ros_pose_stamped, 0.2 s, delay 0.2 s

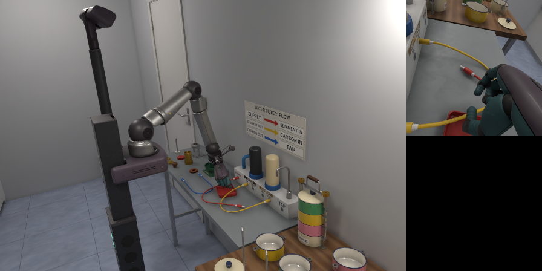R 488 -27 887, 29 -15 -94, -42 -91 1, 11, tips 18 29 107, 18 65 108, 6 44 74, -10 40 66, -21 39 60. Base. Camera -213 -1380 1701, 37 87 -32, 91 -41 -9
pose: {position: {x: 0.4878, y: -0.0274, z: 0.8874}, orientation: {x: 0.963, y: -0.213, z: 0.162, w: 0.043}}
gripper: {position: 0.0108}
thumb: {thumb_x: 0.0178, thumb_y: 0.0287, thumb_z: 0.1068}
index: {index_x: 0.0177, index_y: 0.0650, index_z: 0.1076}
middle: {middle_x: 0.0065, middle_y: 0.0438, middle_z: 0.0742}
ring: {ring_x: -0.0099, ring_y: 0.0401, ring_z: 0.0661}
little: {little_x: -0.0214, little_y: 0.0393, little_z: 0.0595}
base: {forward: 0.0000, left: 0.0000, turn_left: 0.000}

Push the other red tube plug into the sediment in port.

pose: {position: {x: 0.4481, y: -0.1089, z: 0.8820}, orientation: {x: 0.921, y: -0.334, z: 0.188, w: 0.072}}
gripper: {position: 0.0106}
thumb: {thumb_x: 0.0176, thumb_y: 0.0284, thumb_z: 0.1065}
index: {index_x: 0.0173, index_y: 0.0650, index_z: 0.1076}
middle: {middle_x: 0.0064, middle_y: 0.0432, middle_z: 0.0736}
ring: {ring_x: -0.0099, ring_y: 0.0402, ring_z: 0.0662}
little: {little_x: -0.0212, little_y: 0.0393, little_z: 0.0596}
